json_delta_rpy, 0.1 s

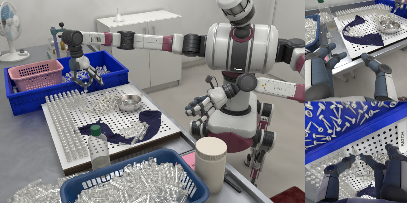R 524 -699 105, -5 7 -100, -42 90 9, 4, tips 0 -9 142, 23 77 145, 0 13 146, -23 85 142. L 658 -152 115, 34 -83 -44, -94 -33 -10, 36, tips 0 22 145, 23 -58 147, 0 -32 147, -23 -88 140. Camera 1611 30 676, -83 -29 -48, -31 95 -4

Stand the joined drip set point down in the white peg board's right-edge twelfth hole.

{"right": {"position": {"x": 0.1, "y": -0.5, "z": -2.6}, "grip": 0.00}}
